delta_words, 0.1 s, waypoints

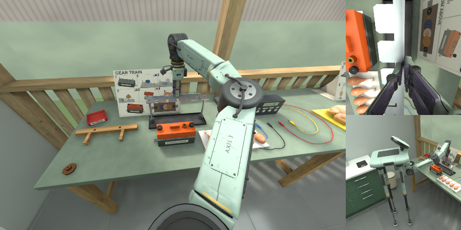R 23 326 578, 1 100 -2, -11 3 99, 4. Base. Head 18 40. Camera 1319, 0 64 77, 100 0 0

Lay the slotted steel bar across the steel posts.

R down 9 near 1 tipaway 0 close 4 B500499501 E499500
